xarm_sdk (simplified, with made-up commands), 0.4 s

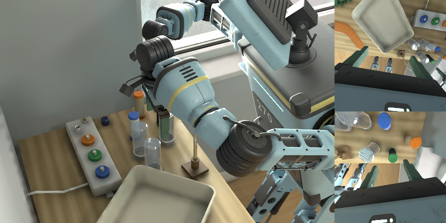R 335 -433 230, 0 0 -100, 31 -95 0, 67. L 468 0 426, 0 0 -100, 0 -100 0, 110. Base. Camera 729 874 1201, -24 -73 -63, -95 32 -1
right.set_servo_cartesian([335.3, -433.2, 229.7, 179.8, 0.0, 18.2])
right.set_gripper_position(520)
left.set_servo_cartesian([467.8, -0.4, 426.1, 179.9, 0.0, 0.1])
left.set_gripper_position(850)
base.move(0.0, 0.0, 0.0)

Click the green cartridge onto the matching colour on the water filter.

right.set_servo_cartesian([324.4, -441.6, 165.5, 179.8, -0.2, 18.2])
